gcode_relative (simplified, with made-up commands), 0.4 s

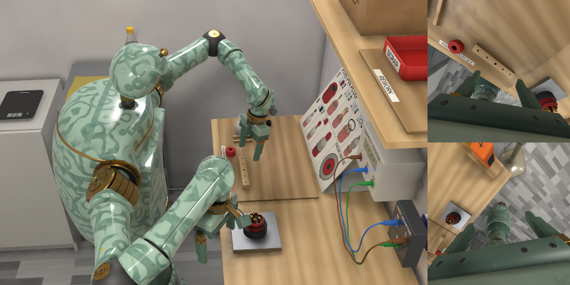R 334 -334 312, 0 0 -100, -50 -87 0, 110. L 414 224 127, -16 -10 -98, 55 -84 0, 78. Base. Camera 386 -1090 1216, -6 78 -63, 100 6 -2

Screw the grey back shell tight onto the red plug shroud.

T2 G91 G1 X-7.5 Y87.5 Z1.9 A2.1 B-3.0 C14.9 S77.7
